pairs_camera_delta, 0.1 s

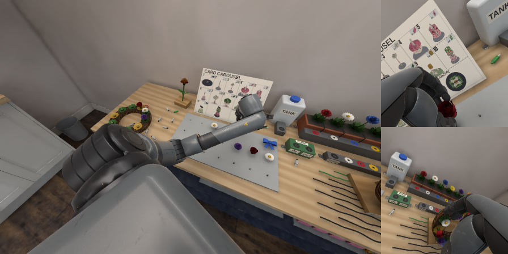R 552 121 198, 0 64 76, 71 -54 46, 96, tips 17 -13 122, 29 106 123, 6 107 125, -18 107 121. L 275 -32 693, 1 64 77, -29 73 -61, 27, tips 17 -25 123, 26 -69 124, 6 -69 124, -13 -42 57. Base. Head 45 50. Camera 649, 0 -64 -76

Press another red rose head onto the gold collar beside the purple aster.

R: position x=+0 y=+0 z=+0 rotation rx=+0.0 ry=+0.0 rz=+0.0 thumb thumb_x=+0 thumb_y=+0 thumb_z=+0 | L: position x=-45 y=-19 z=-16 rotation rx=+0.0 ry=-0.1 rz=+0.7 grip=-14 thumb thumb_x=+1 thumb_y=-13 thumb_z=-3 index index_x=-1 index_y=+6 index_z=-1 middle middle_x=+0 middle_y=+6 middle_z=-2 ring ring_x=+0 ring_y=+1 ring_z=+0 | head pan=-0.1 tilt=+0.0
